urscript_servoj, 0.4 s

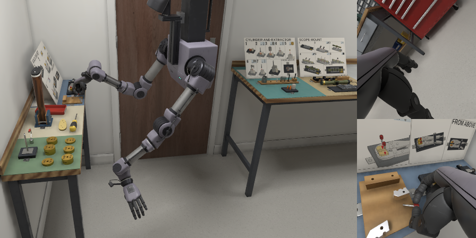R joints 25 12 99 -7 -93 58, 584 -384 800, 20 22 -95, 55 -83 -7, 0, tips 15 35 108, 22 54 110, 5 44 67, -12 41 59, -28 39 54. L joints 32 3 25 127 76 -77, 449 371 451, -22 27 -94, -7 -96 -26, 96, tips 15 12 123, 26 -105 124, 5 -106 125, -16 -106 122, -40 -102 103. Torso joints 295. Base. Camera 801 1539 1655, -39 -79 -47, -91 41 6
servoj([0.4374, 0.2028, 1.7257, -0.1283, -1.6149, 1.0143]) # right
rq_move(255) # right
set_thumb([0.015, 0.035, 0.108]) # right
set_index([0.022, 0.054, 0.110]) # right
set_middle([0.005, 0.044, 0.067]) # right
set_ring([-0.012, 0.041, 0.059]) # right
set_little([-0.028, 0.039, 0.054]) # right
servoj([0.5660, 0.0511, 0.4438, 2.2246, 1.3300, -1.3424]) # left
rq_move(0) # left
set_thumb([0.015, 0.012, 0.123]) # left
set_index([0.026, -0.105, 0.124]) # left
set_middle([0.005, -0.106, 0.125]) # left
set_ring([-0.016, -0.106, 0.122]) # left
set_little([-0.040, -0.102, 0.103]) # left
set_torso([0.295])
set_base([0.000, 0.000, 0.0000])

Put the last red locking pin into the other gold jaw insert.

servoj([0.4967, 0.2401, 1.6806, -0.0719, -1.5975, 0.5076]) # right
set_thumb([0.016, 0.038, 0.107]) # right
set_index([0.022, 0.053, 0.109]) # right
set_middle([0.005, 0.044, 0.068]) # right
set_ring([-0.011, 0.041, 0.060]) # right
set_little([-0.027, 0.039, 0.054]) # right
servoj([0.5633, 0.0510, 0.4486, 2.2252, 1.3318, -1.3444]) # left
